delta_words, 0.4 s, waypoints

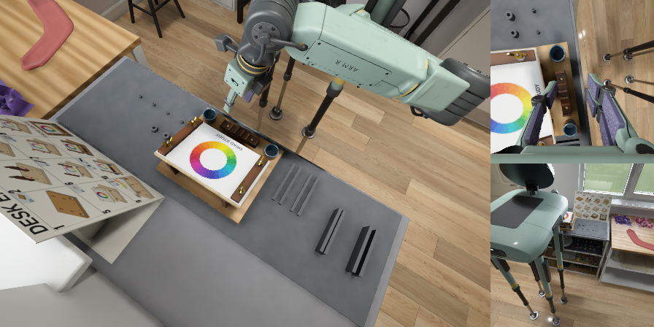R 1 452 355, -19 97 16, 66 1 75, 48. Base. Camera 1375, 4 92 38, 100 -5 0

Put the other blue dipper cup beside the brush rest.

R right 151 down 8 near 72 tipnear 6 tipright 7 B500500500
